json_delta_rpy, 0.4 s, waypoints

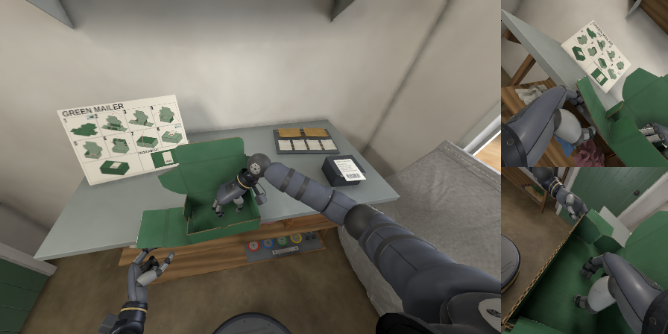R 486 4 857, 0 0 -100, -5 100 0, 40, tips 15 19 124, 24 75 125, 6 74 125, -10 40 67, -21 39 60. L 384 216 849, 73 -68 -11, -68 -73 0, 38, tips 15 -20 125, 23 -73 125, 6 -73 126, -10 -40 66, -22 -39 60. Base. Camera 128 -14 1427, 70 -11 -70, -16 -99 0

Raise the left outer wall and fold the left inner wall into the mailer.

{"right": {"position": {"x": -0.2, "y": -1.2, "z": -10.1}, "rotation": {"roll": -0.3, "pitch": 0.1, "yaw": 0.0}, "grip": 0.43, "thumb": {"thumb_x": -1.1, "thumb_y": 0.6, "thumb_z": 0.3}, "index": {"index_x": 0.9, "index_y": 3.4, "index_z": 0.5}, "middle": {"middle_x": -0.4, "middle_y": -1.2, "middle_z": 0.0}, "ring": {"ring_x": 0.0, "ring_y": 0.0, "ring_z": 0.5}, "little": {"little_x": 0.3, "little_y": 0.0, "little_z": 0.2}}, "left": {"position": {"x": 8.6, "y": -3.2, "z": 57.5}, "rotation": {"roll": 7.6, "pitch": -0.6, "yaw": -7.1}, "grip": 0.40, "thumb": {"thumb_x": 0.1, "thumb_y": 0.2, "thumb_z": 0.0}, "index": {"index_x": 0.8, "index_y": -1.4, "index_z": 0.2}, "middle": {"middle_x": 0.0, "middle_y": -0.2, "middle_z": -0.7}, "ring": {"ring_x": -0.1, "ring_y": 0.0, "ring_z": -0.4}, "little": {"little_x": 0.1, "little_y": 0.1, "little_z": -0.1}}, "base": {"forward": 0.1, "left": 0.0, "turn_left": 0.1}}
